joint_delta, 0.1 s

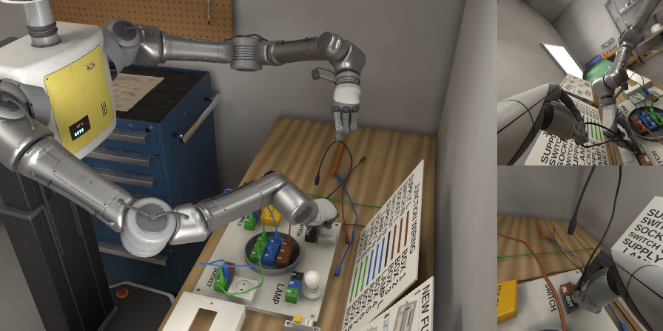R joints 58 13 -61 66 69 -42 12, 691 141 59, -21 29 -93, 68 73 7, 0, tips 17 40 133, 18 61 136, 7 48 67, -11 47 60. L joints 56 52 -32 80 111 -70 -49, 728 218 294, 8 -33 -94, -21 92 -34, 0, tips 19 -46 123, 19 -58 124, 7 -49 67, -11 -47 60. Torso joints 800. Base. Camera 912 -895 966, -30 77 -56, 94 35 -3

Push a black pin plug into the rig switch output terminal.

R494494497485503507487500t505538480i509456473m500500500r500499500 L501498500495500498498501t502484492i503515491m500500500r500501500
